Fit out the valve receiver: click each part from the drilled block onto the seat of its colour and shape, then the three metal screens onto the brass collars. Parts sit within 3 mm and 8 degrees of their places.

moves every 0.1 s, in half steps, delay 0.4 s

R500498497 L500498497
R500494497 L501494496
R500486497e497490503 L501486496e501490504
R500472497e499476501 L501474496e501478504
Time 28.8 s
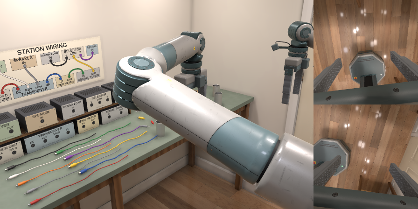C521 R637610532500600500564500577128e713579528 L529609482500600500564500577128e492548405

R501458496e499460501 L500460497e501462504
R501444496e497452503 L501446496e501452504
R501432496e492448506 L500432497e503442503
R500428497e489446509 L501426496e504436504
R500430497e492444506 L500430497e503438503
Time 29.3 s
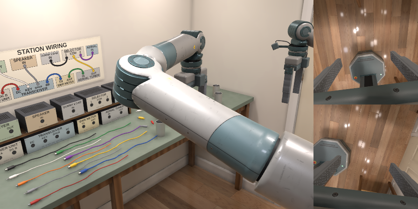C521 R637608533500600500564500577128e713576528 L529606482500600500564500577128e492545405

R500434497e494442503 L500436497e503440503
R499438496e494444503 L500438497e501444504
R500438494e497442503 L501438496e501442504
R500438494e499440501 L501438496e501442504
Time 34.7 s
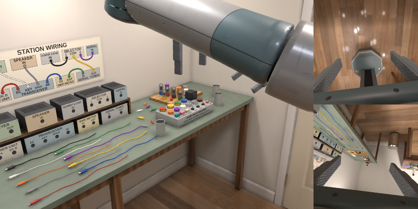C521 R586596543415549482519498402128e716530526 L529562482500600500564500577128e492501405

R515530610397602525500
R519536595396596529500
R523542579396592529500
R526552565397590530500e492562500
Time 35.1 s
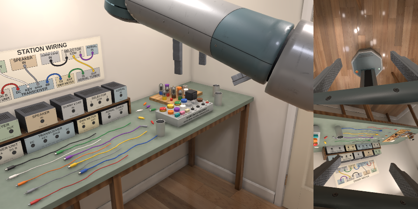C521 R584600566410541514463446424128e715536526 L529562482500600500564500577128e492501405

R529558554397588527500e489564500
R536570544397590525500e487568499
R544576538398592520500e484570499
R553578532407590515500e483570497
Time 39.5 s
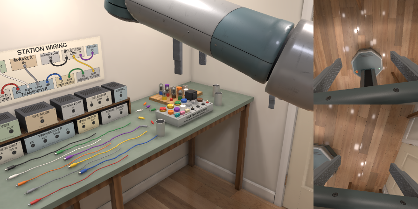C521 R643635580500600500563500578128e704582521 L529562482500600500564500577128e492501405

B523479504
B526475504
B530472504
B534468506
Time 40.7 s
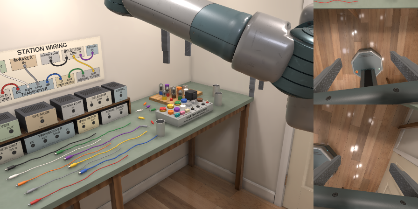C521 R629635626500600500560500580128e690582574 L519562524500600500561500580128e484501449

B554449509
B554449509
B554449510
B554449509
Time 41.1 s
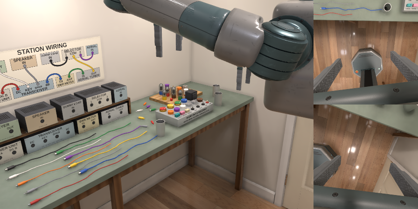C521 R618635656500600500558500582128e682582605 L511562551500600500559500581128e479501475

B554450509
B552452509
B551453509
B549454508
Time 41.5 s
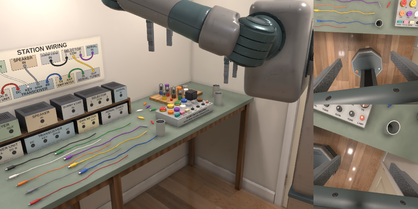C521 R607635687500600500555500583128e671582638 L503562579500600500556500583128e472501502

B547456508
B543459507
B541462507
B538464506
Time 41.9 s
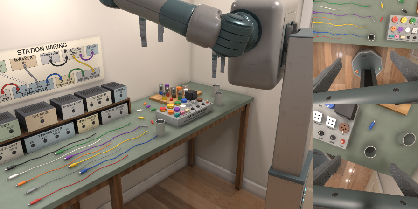C521 R594635717500600500553500585128e661582669 L493562606500600500554500584128e465501528

B534467506
B530471505
B527475505
B523479504
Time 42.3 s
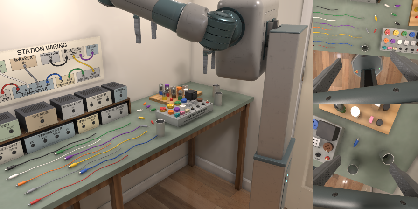C521 R584635741500600500551500586128e652582694 L486562628500600500552500585128e459501549

B518483503
B513487502
B509491502
B505496501
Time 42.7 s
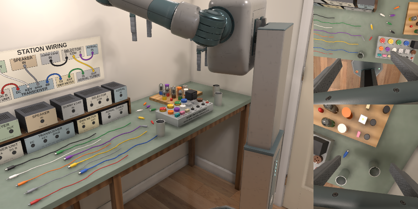C521 R576635758500600500550500587128e645582710 L480562643500600500551500586128e454501562

hold
hold
hold
hold
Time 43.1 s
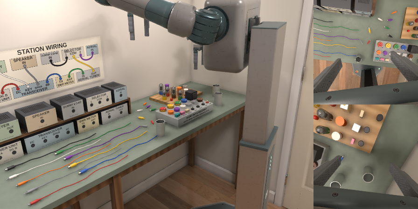C521 R573635765500600500549500587128e643581716 L477562649500600500550500586128e453501567

hold
R496514499500488500500e497490506 L489506483
R491530494500474500470e500482508 L474512463
R486550492500450500500e496488507 L454522438
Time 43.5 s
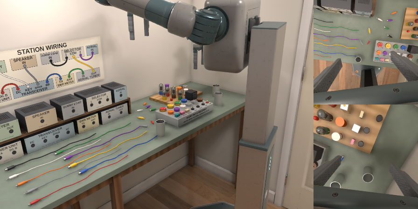C521 R573634764500600500549500587128e643582716 L477562649500600500550500586128e453501567

R482566490500428500460 L437530421
R479578490500408500471 L424540406
R476584490500398500466 L415546396
R476586493501394501500 L412550390
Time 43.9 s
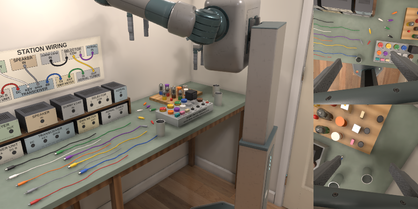C521 R572638764500600500543500590099e643580717 L475563647500600500550500586128e450502563

R476584493501398501500 L410550386
R479574493501416501500 L409550385e474538384
R483560492501438501500 L409550385
R489538494501462501500 L407548383
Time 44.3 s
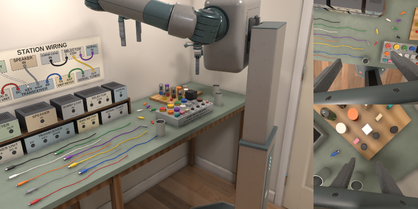C521 R569648763500600499504501600040e641581717 L465568635500600500550500586128e445506552

L409550385
L409550385
L409550385
L409550385e505534401
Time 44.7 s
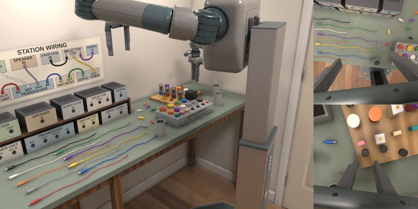C521 R565662763500600500454500589039e637585717 L449577616500600500551500586128e440514528

L407550383e509530405
L406550385
L406550385
L407552386
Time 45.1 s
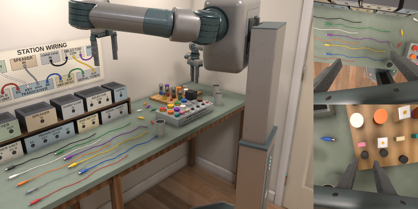C521 R565663763500600500449500586039e637585717 L434585599500600500551500586128e439520511

L407550386
L409550385
L407550383e518524442
L407550383
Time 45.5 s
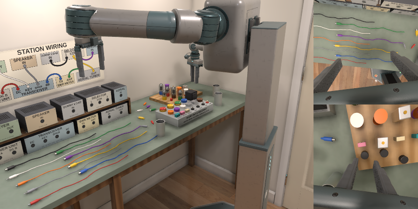C521 R565663763500600500449500586039e637585717 L419593581500600500550500586128e441525497

L407550386
L415546393
L422542403
L436534420
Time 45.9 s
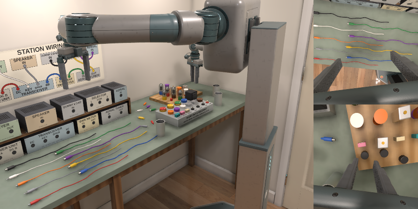C521 R565663762500600500449500586039e637585717 L407600566501600500550500586128e444529489

L450526437
L470516459
hold
hold
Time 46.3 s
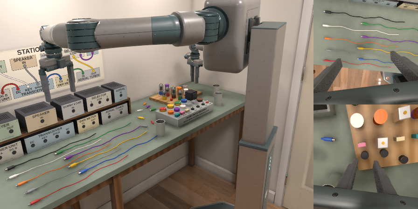C521 R565663762500600500449500586039e637585717 L391609548501600500550500586128e446533482

hold
hold
hold
hold
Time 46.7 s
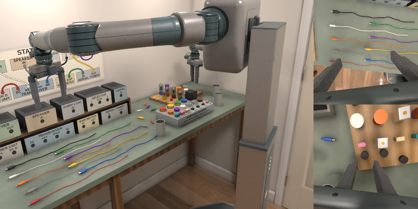C521 R565663762500600500449500586039e636585717 L386612541500600500550500586128e446534481

L503498497
L504496496
hold
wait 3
R501514496
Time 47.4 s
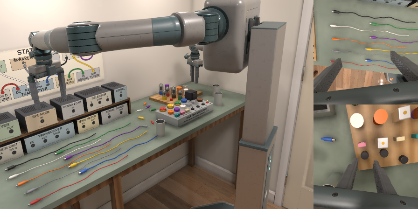C521 R565663762500600500449500586039e636585717 L386612541500600500550500586128e447534481

R501530496
R501552493
R500566492
R501574493
R500574494
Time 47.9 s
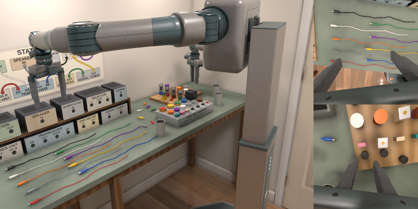C521 R565664762500600500449500586039e636586716 L386611541500600500550500586128e447534481

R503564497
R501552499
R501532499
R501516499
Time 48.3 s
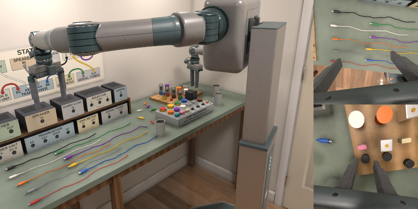C521 R565675761500600500449500586039e634591714 L386611541500600500550500586128e447534481

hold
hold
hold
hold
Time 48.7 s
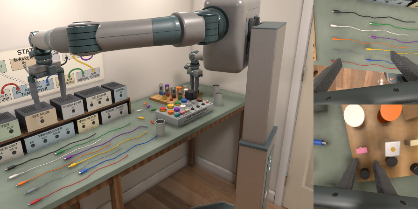C521 R565683761500600500449500586039e632595712 L386611541500600500550500586128e447534481

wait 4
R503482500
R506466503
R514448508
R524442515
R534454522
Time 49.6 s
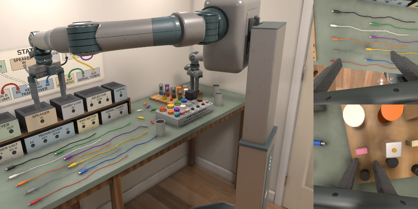C521 R565683761500600500449500586039e632594712 L386611541500600500550500586128e447534481

R537474522
R528490517
hold
hold
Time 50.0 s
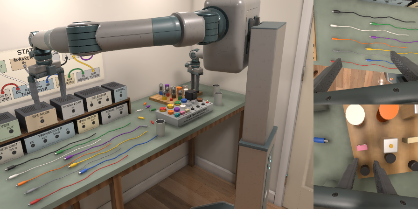C521 R566677763500600500449500586039e634591714 L386611541500600500550500586128e447534481

hold
hold
R503516500
R503536500
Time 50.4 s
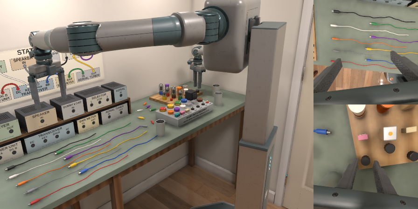C521 R571674766500600500449500586039e637588715 L386611541500600500550500586128e447534481

R503550497
R501550499
R501534499
R501518499501500499500
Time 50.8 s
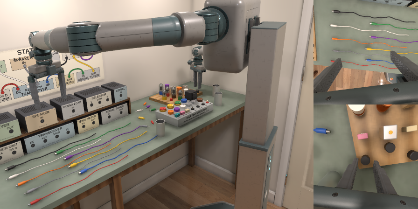C521 R571676766500600500449500586039e637589714 L386611541500600500550500586128e447534481

hold
hold
R501498499500500500500
hold
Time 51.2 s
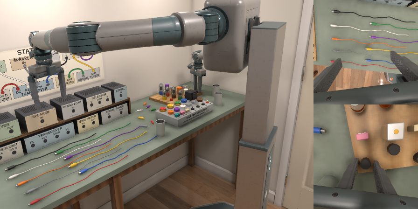C521 R571683766500600500449500586039e635592713 L386611541500600500550500586128e447534481

hold
R501498499500500500461
hold
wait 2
R501494499
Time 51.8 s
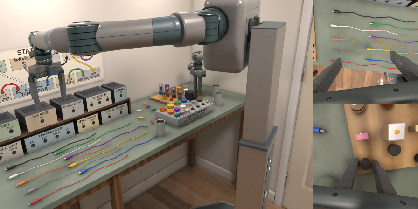C521 R571683766500600500449500586039e634592713 L386611541500600500550500586128e447534481

R501478499
R501458496
R499430487
R496410470
R491402441
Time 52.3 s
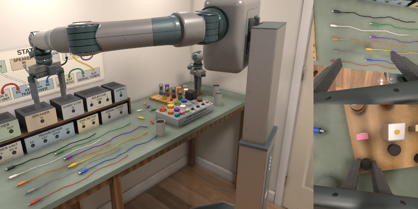C521 R571683766500600500449500586027e634592713 L386611541500600500550500586128e447534481

R485406410e544464504
R481420383
R478436366
R475452357
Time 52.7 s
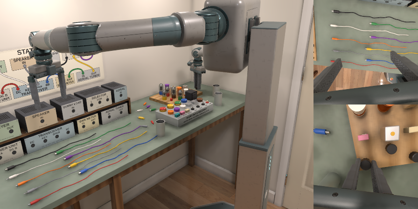C521 R570673764500600501449500586027e640586715 L386611541500600500550500586128e447534481

R474464353
R474474350
R474480347e494536480
R474484347e486548477
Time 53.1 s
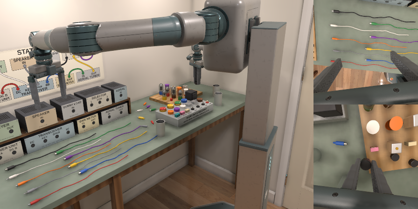C521 R567661747500600501449499586027e646582715 L386611541500600500550500586128e447534481

R474488347e477558475
R474490347e469566472
R474490350e457572469
R472492352e449566475
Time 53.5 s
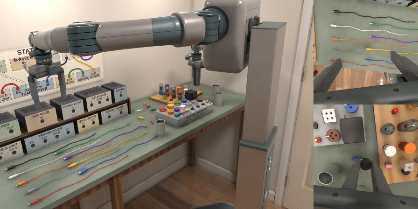C521 R563656724501600501449500586027e647585712 L386611541500600500550500586128e447534481

R474496350e438546492
R474504350e431540496
R474514353e424540495
R478534369e432552478
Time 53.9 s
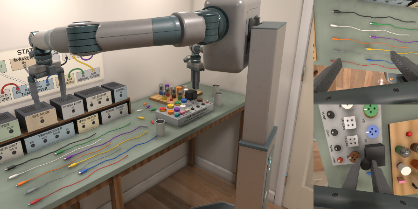C521 R559655703500600501449500586027e644593709 L386611541500600500550500586128e447534481

R481550388e447560465 L503498500
R490560422
R494558455
R498542479
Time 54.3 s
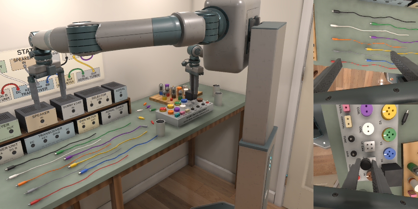C521 R554656678501600501449500586027e631602706 L386611541500600500550500586128e447534481

hold
R503510497
hold
hold
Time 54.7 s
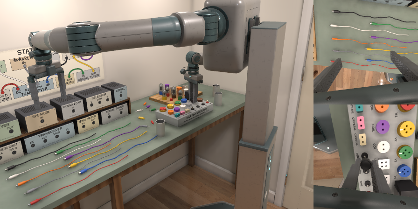C521 R552665666501600500449500586027e628609701 L386612541500600500550500586128e447534481

hold
hold
hold
hold
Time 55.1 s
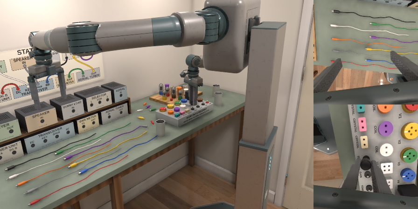C521 R552667665501600500449500586027e628610701 L386612541500600500550500586128e447534481

hold
R503500503
hold
hold
R503498500
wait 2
R500506500
R499514499
R499520499
R500522497
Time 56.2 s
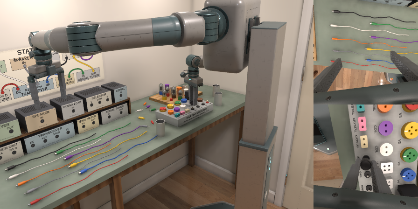C521 R552667665501600500449500586027e628609701 L386612541500600500550500586128e447534481

R501522499
R503524500
R503524500
R503524500
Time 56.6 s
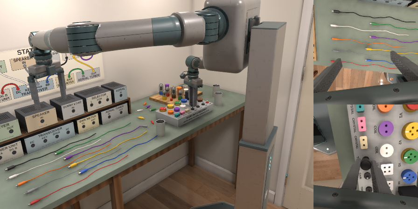C521 R551670665501600500449500586027e628610700 L386612541500600500550500586128e447534481

R503524500
R503526500
hold
R503526500
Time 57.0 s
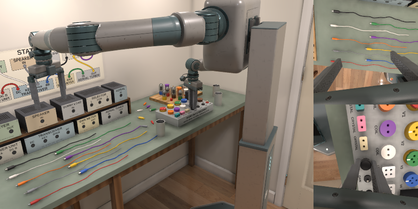C521 R551673665501600500449500586027e629611699 L386611541500600500550500586128e447534481

hold
hold
hold
hold
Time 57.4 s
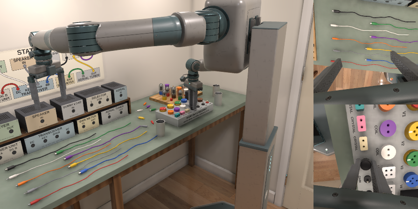C521 R551673665500600500449500586027e629610699 L386612540500600500550500586128e446534481

R503510500
R503498500
R503496500
hold
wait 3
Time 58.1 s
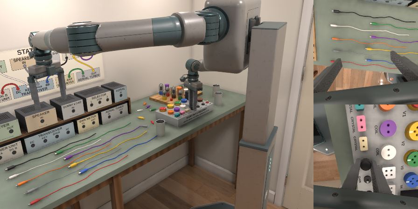C521 R551674665500600500449500586027e629611699 L386612541500600500550500586128e446535481

hold
R503498500
hold
hold
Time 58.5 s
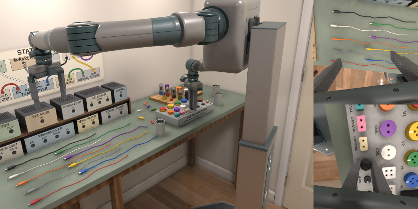C521 R551674665500600500449500586027e629611699 L386611541500600500550500586128e447534481

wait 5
R503498500500500500510
R503498500500500500509
hold
R501488501
R503468506
R502444524
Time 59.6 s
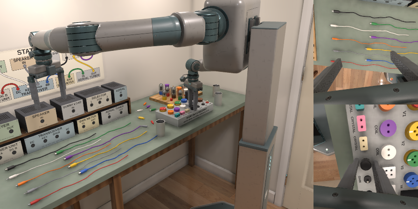C521 R551673665500600500449500586037e629611699 L386611541500600500550500586128e447534481

R503428548500498500500
R502426581
R503434610500496500500
R505450631500494500500
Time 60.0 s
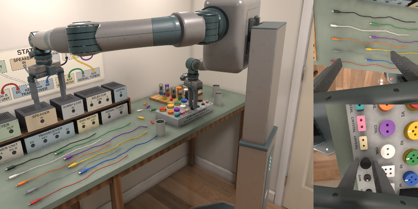C521 R551670666500600500449500586036e629609701 L386612541500600500550500586128e447534481

R504464644500494500500
R504476650500492500500
R504484653
R505492654500492503500
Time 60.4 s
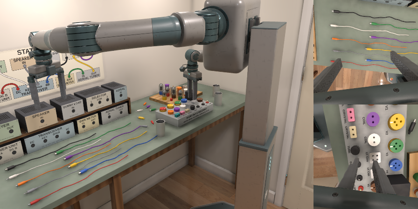C521 R551660678501600500448500586036e630602707 L386612541500600500550500586128e447534481

R505496654501492501503
R505498654501492501500
R505500654501492501500
R505500654501492501500
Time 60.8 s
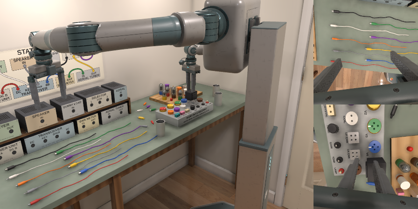C521 R552657704501600500445501583036e636585717 L386611541500600500550500586128e447534481

R505502654501492501500
R505502654501492501500
R504506653501492501500
R505516651503492500500
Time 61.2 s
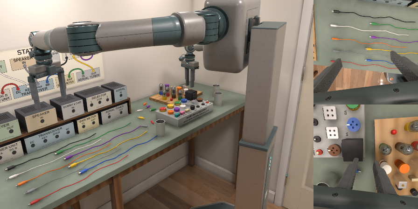C521 R552657725500600499441501581039e637580720 L386611541500600500550500586128e447534481

R505526648
R505546631503494500500
R502566609
R503576574
